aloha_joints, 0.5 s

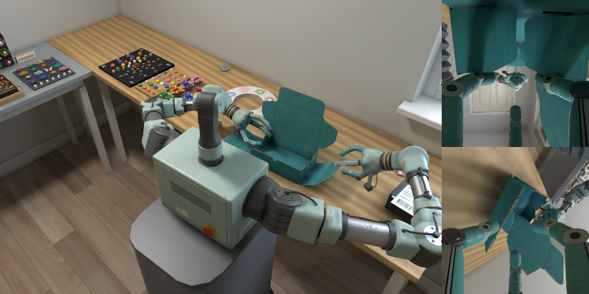R joints 70 68 -66 101 157 -80 -43, 454 -225 128, 1 85 -53, 1 53 85, 53, tips 0 -34 147, 30 18 146, -30 17 147. L joints 59 55 -67 104 -53 56 32, 455 93 98, -3 -97 -24, 85 10 -52, 63, tips 0 40 146, 34 -20 146, -35 -20 147. Torso joints 245. Base. Camera -520 -487 1032, 58 48 -66, 62 -78 -3
[1.029, 0.961, -1.170, 1.820, -0.918, 0.986, 0.553, 0.45, 0.000, 0.040, 0.146, 0.034, -0.020, 0.146, -0.035, -0.020, 0.147, 1.223, 1.178, -1.149, 1.767, 2.742, -1.393, -0.746, 0.38, 0.000, -0.034, 0.147, 0.030, 0.018, 0.146, -0.030, 0.017, 0.147, 0.245, 0.000, 0.000, 0.000]

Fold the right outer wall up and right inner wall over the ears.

[1.017, 0.959, -1.169, 1.815, -0.918, 0.983, 0.534, 0.49, 0.000, 0.042, 0.147, 0.044, -0.015, 0.147, -0.035, -0.020, 0.147, 1.125, 1.176, -1.184, 1.728, 2.576, -1.401, -0.811, 0.38, 0.000, -0.035, 0.147, 0.031, 0.018, 0.146, -0.030, 0.017, 0.147, 0.245, 0.000, 0.000, 0.000]
